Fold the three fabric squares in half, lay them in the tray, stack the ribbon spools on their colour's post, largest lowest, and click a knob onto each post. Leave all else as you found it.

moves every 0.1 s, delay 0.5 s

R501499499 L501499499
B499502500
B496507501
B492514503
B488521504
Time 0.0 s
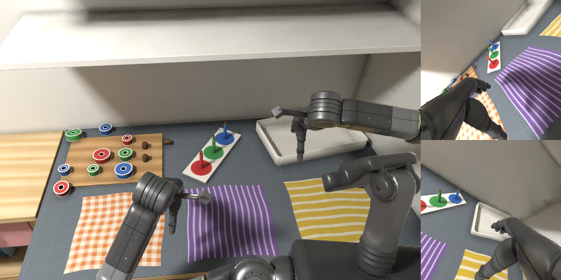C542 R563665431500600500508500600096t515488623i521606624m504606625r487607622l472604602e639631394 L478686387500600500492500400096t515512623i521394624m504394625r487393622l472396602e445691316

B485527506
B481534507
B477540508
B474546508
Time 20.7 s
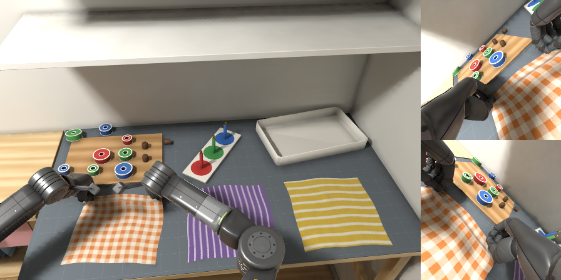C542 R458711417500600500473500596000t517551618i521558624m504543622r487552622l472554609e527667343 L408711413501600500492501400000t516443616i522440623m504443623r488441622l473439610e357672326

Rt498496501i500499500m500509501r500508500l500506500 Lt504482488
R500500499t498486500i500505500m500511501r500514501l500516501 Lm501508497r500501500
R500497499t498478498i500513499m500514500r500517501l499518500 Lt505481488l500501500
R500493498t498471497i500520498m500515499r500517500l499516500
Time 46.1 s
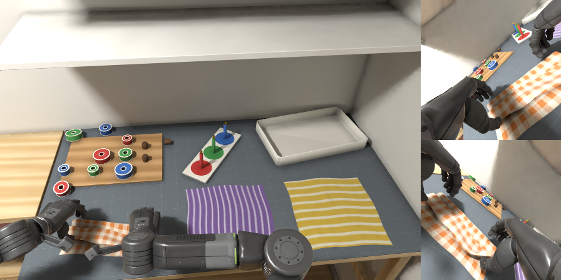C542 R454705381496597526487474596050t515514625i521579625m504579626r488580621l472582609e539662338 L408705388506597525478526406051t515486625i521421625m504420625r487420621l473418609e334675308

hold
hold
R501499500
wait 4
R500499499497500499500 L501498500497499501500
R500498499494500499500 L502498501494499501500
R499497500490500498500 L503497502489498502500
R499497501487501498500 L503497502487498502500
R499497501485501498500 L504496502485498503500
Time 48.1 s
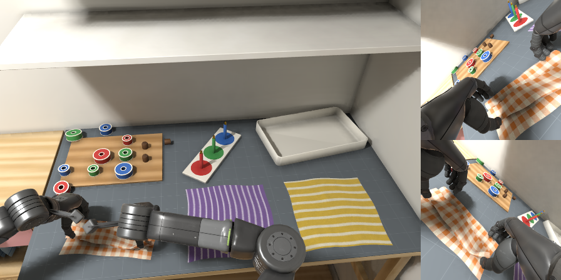C542 R454704381501600494488506599050t515514625i521579625m504579626r488580621l472582609e534659340 L409704389500600493483493402051t515486625i521421625m504420625r487420621l473418609e345669318

R499499500492501499500 L502498500492499502500
L501498499496499501500
hold
R501499499500500500500
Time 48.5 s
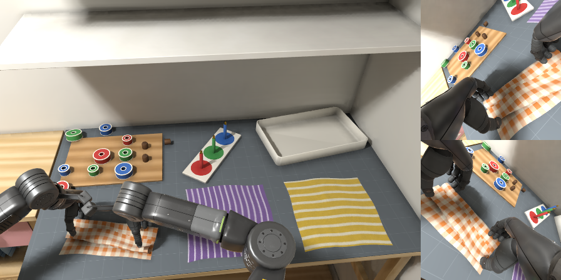C542 R453703381503596473489527596050t515514625i521579625m504579626r488580621l472582609e528659342 L410704389496596473485473405051t515486625i521421625m504420625r487420621l473418609e353665323

hold
hold
R500498499
hold
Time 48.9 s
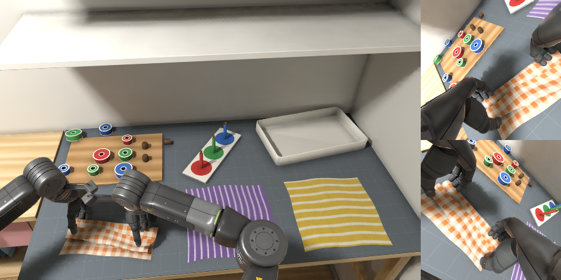C542 R453703381504594466490534594050t515514625i521579625m504579626r488580621l472582609e526659342 L411703389495594466487465407051t515486625i521421625m504420625r487420621l473418609e357664325

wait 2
R500500499 L500501499
R500503498 L499504499
R500506497 L499508498
R500508496 L499509497501501500500
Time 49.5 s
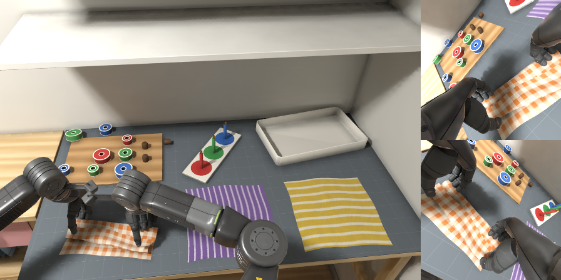C542 R453703381504594466490534594050t515514625i521579625m504579626r488580621l472582609e526659342 L411703389495594466487466407051t515486625i521421625m504420625r487420621l473418609e357664325

R500506494 L499506493
R500504492500501501500 L498503489
R500501490 L498500486
R500500489 L499500486
R500499488 L500499486
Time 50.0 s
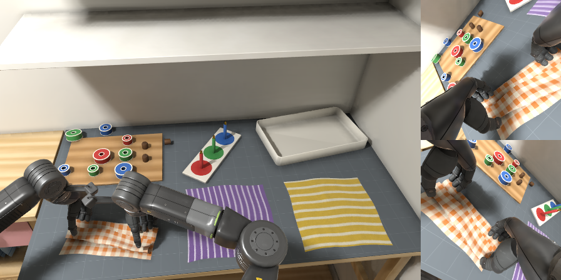C542 R453705380504594466490534594050t515514625i521579625m504579626r488580621l472582609e526660342 L410706389495594466486466407051t515486625i521421625m504420625r487420621l473418609e356666325

R500499488 L500499486
R500499488 L499498486
R500499488 L500498487
R500499488 L500499487
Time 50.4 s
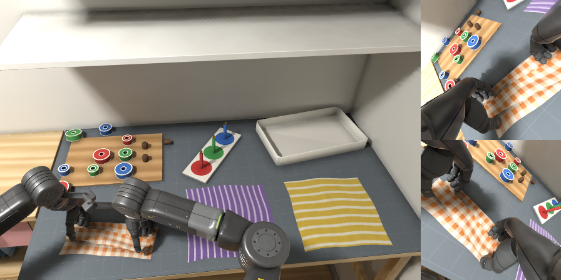C542 R452707377503594466491534594050t515514625i521579625m504579626r488580621l472582609e528661342 L410707385495594467486466407051t515486625i521421625m504420625r487420621l473418609e353667323

R500499488 L500499486e495497496
R499498488 L500499486
R499498488 L499498486
R499499488 L499499486
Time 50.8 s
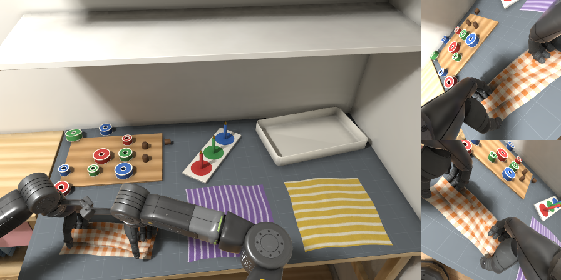C542 R452707373503594466491534594050t515514625i521579625m504579626r488580621l472582609e529661342 L409707380495594467486466407051t515486625i521421625m504420625r487420621l473418609e350667321

R500499489 L500499486
R500499489 L500499487
R500498488 L500499486
R500499488 L499499486
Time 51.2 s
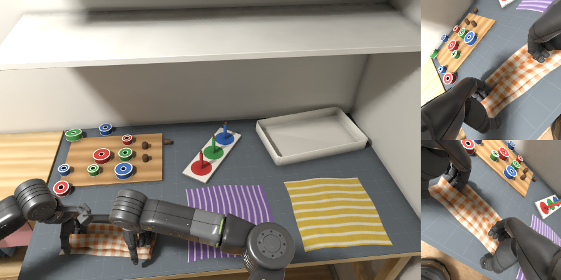C542 R452707368503594466491534594050t515514625i521579625m504579626r488580621l472582609e530660342 L409707375495594467486467407051t515486625i521421625m504420625r487420621l473418609e347666319

R500499488 L499499486
R500499488 L499498487
R500498488 L500498487
R500498489 L500498486
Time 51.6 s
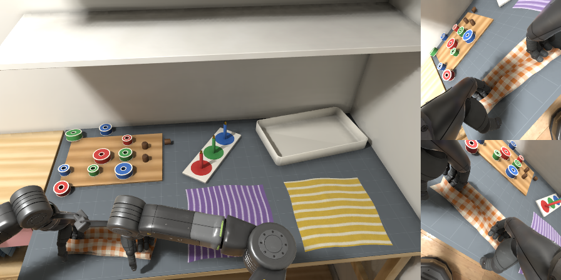C542 R452707364503594466491534594050t515514625i521579625m504579626r488580621l472582609e530660341 L409707370495594467486466407051t515486625i521421625m504420625r487420621l473418609e344666317

R499499489 L500499486
R499499488 L500499486
R499499488 L500498487
R500498490 L499498489
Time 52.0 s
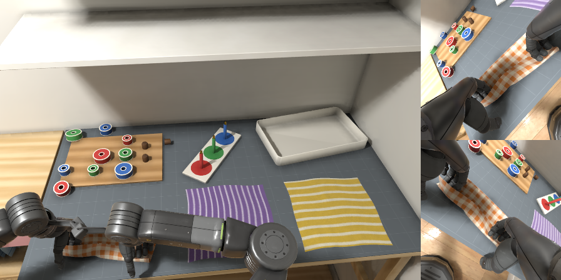C542 R451707360503594466491534594050t515514625i521579625m504579626r488580621l472582609e531660341 L408707365495594467486466407051t515486625i521421625m504420625r487420621l473418609e342667315

R500499493 L499498492
L500499496
hold
hold
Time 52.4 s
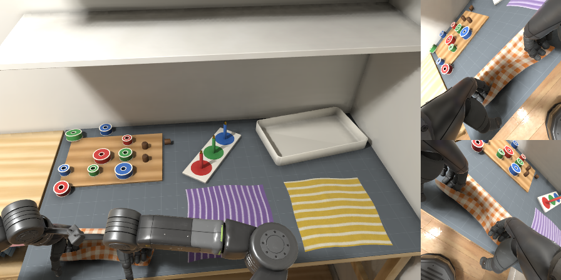C542 R451707356503594466491534594050t515514625i521579625m504579626r488580621l472582609e531659341 L408707360495594467486466407051t515486625i521421625m504420625r487420621l473418609e340667313

hold
hold
hold
R501499499
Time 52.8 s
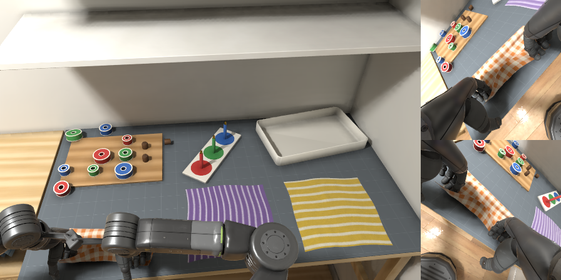C542 R451707355503594466491534594050t515514625i521579625m504579626r488580621l472582609e531659341 L408706359495594467486466407051t515486625i521421625m504420625r487420621l473418609e339667313

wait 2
R501494499 L500496495
R501487499e499490498 L500492492
R501478500501499500500e499487497 L500485491e498491497
R502473501502499500500 L500479492501499500500
R505472503504497500500 L501475495503499500500
R509473506506496501500 L501474497506498499500
R513475510508494502500 L501474500509498499500
R515477512510493502500 L501474502511497499500
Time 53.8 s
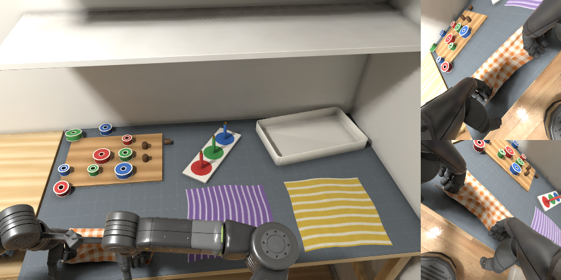C542 R451704355503594466491534594050t515514625i521579625m504579626r488580621l472582609e531656340 L408705357495594467486466407051t515486625i521421625m504420625r487420621l473418609e339666312

R516480513512492502500 L502476504512497499500
R516483513513492502500 L502477505512496499500
R514487511511493502500 L502482504510497499500
R511492508507495501500 L502488503507498499500
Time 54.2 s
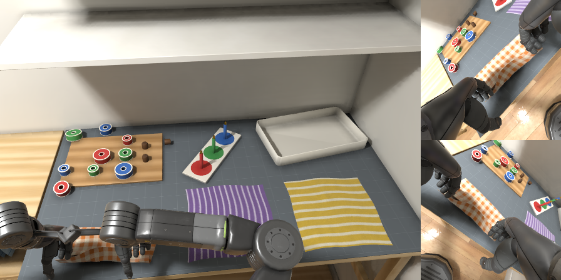C542 R453694357504596472487529595050t515514625i521579625m504579626r488580621l472582609e534653338 L408696356496596471487471405051t515486625i521421625m504420625r487420621l473418609e338661310

R506496504 L501494501
R502498501501499500500 L500497500
L500498499501500500500
hold
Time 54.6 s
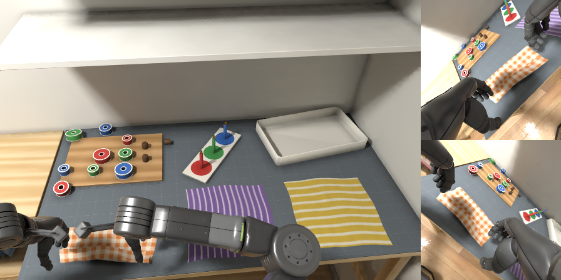C542 R459687363503599487477513596050t515514625i521579625m504579626r488580621l472582609e541652335 L408688358499599486492486401051t515486625i521421625m504420625r487420621l473418609e337658309

hold
R497503500498502500500t500495500i500505500m500506500r500505500l500505500 L501503504498500500500t500505500i500495500m500495500r500495500l500495500
R494508502496504500500t500489500i500511500m500511500r500511500l500510499 L501508509495501500500t500511500i500489500m500489500r500489500l500490499
R489516503493507499500t500486500i500514500m500514500r500514500l500512497 L502515515492502501500t500513500i500486500m500487500r500486500l500488498
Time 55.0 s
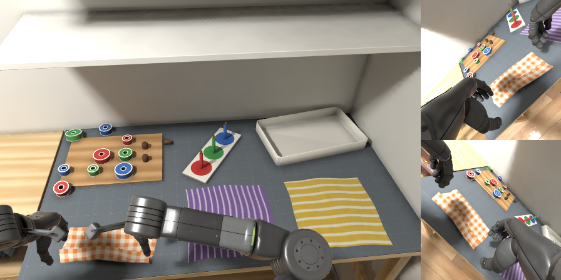C542 R461686364503600491473509596050t515514625i521579625m504579626r488580621l472582609e543652334 L408686359499600491492491401051t515486625i521421625m504420625r487420621l473418609e337658308

R487521504491509498500r500509500 L503520518491502501500m500491500e512504513
R488524503491508498500 L503525517492502501500i500496500e510508512
R491526502493507499500 L502526513494502501500r500499500
R495527500 L501528507496501501500
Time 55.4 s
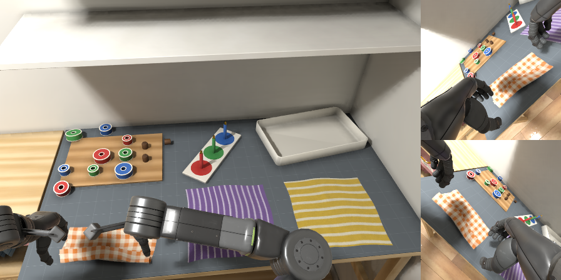C542 R460687364503599490474510596056t515511625i521583626m504583626r488583622l472586609e542653335 L409686360499599490492490401056t515489625i521417625m504417625r487417621l473414609e338659309

R497527499499502500500 L501527502
R500522498 L501523499
R500515498 L500515498
R500506499 L500507499
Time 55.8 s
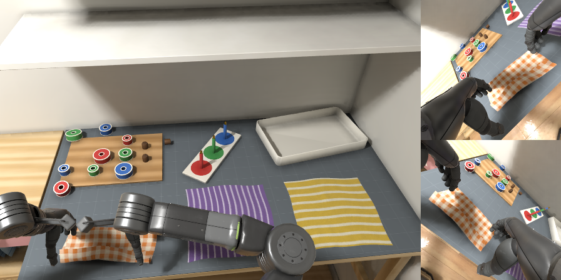C542 R456695366503598479484522596080t515499625i521594626m504594626r488594622l473593608e535656339 L409695366498598479490479403079t515500625i521406625m504406625r487405621l473406607e341661314

R500502499 L500502499
hold
hold
L501499499
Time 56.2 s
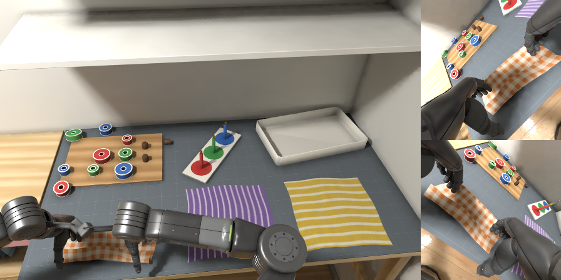C542 R455705366503597476487524596081t515499625i521594626m504595626r488594622l473593608e535660340 L410704367497597476490476403079t515500625i521406626m504406625r487405621l473406607e341666315

R501500499
L501500498
R501501499
L500501499
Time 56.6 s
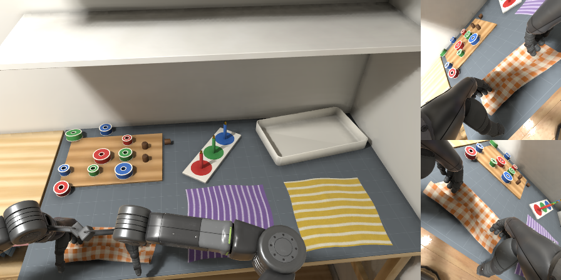C542 R454706366503597477487524596081t515499625i521594626m504595626r488594622l473593608e535660340 L409706367497597476490476403079t515500625i521406626m504406625r487405621l473406607e341666314

L500501499
R500500499
hold
R501501498 L500500499
hold
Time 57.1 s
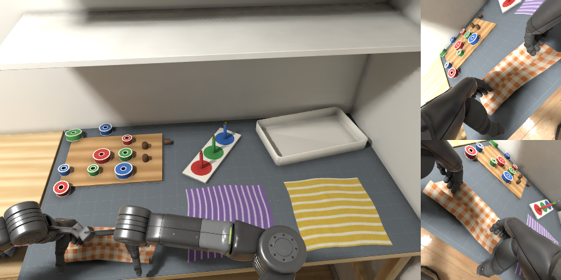C542 R455706366503597477487524596081t515499625i521594626m504595626r488594622l473593608e535661340 L410706367497597476490476403079t515500625i521406626m504406625r487405621l473406607e341667314

R501501499 L500501498
R500500499
hold
hold
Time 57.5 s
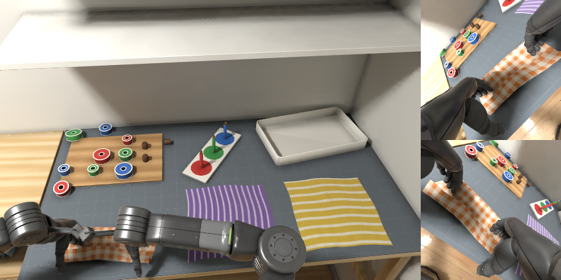C542 R455707365503597477487524596081t515499625i521594626m504595626r488594622l473593608e535661340 L410707367497597476490476403079t515500625i521406626m504406625r487405621l473406607e341667314

L501500500
R500500500 L501500501
R500500501m499500500 L501500502
R501501503 L500500505
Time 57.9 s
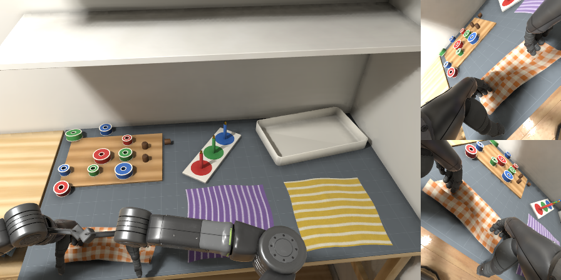C542 R455707365503597477487523596081t515499625i521594626m504594626r488594622l473593608e535661340 L409707367497597477490476403079t515500625i521406626m504406625r487405621l473406607e341667314

R501501505 L500501507m500499500
R501501507 L501501508m500498500
R501501507 L501501508
R501501506m500502500 L501502509i500497499
R501501506m500503500 L500502509
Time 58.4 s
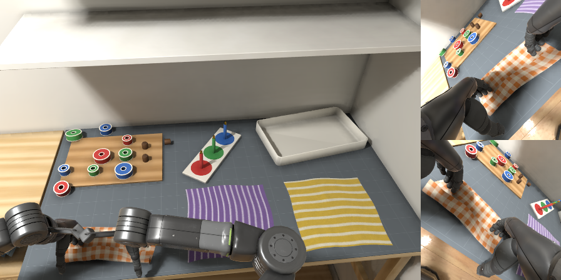C542 R455707366503597477487523596080t515499625i521594626m504593625r488594622l473593608e535661340 L410707368497597477490476403079t515500625i521407626m504407625r487405621l473406607e341667315

R500502507 L500502509i500496499m501497500
R500502507 L500501509i500495500m501495500
R500502507i500503499m501504500 L500501509m500495500
R501502507 L500502509i500495500
